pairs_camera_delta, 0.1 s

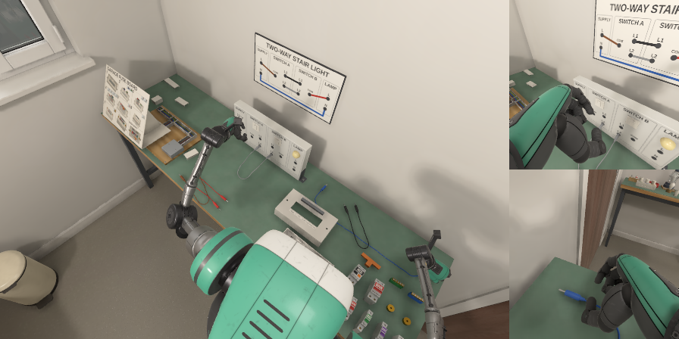R 723 394 1095, 28 26 92, 75 55 -38, 14, tips 18 26 107, 17 67 108, 6 43 74, -10 40 66, -22 39 60. L -38 -154 1112, 60 27 75, 21 86 -47, 14, tips 17 -26 107, 17 -67 108, 6 -43 74, -10 -40 66, -22 -39 60. Base. Camera 1146, 2 -59 -80

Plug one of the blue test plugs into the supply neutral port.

R: position x=+6 y=-2 z=+12 grip=+1 thumb thumb_x=+0 thumb_y=+0 thumb_z=+0 middle middle_x=+0 middle_y=+0 middle_z=+0 ring ring_x=+0 ring_y=+0 ring_z=-1 little little_x=+0 little_y=+0 little_z=+0 | L: position x=+0 y=+0 z=+0 grip=+1 index index_x=+0 index_y=+0 index_z=+0 middle middle_x=+0 middle_y=+0 middle_z=+0 ring ring_x=+0 ring_y=+0 ring_z=+0 little little_x=+0 little_y=+0 little_z=+0 | base forward=+0 left=+0 turn_left=+0.0
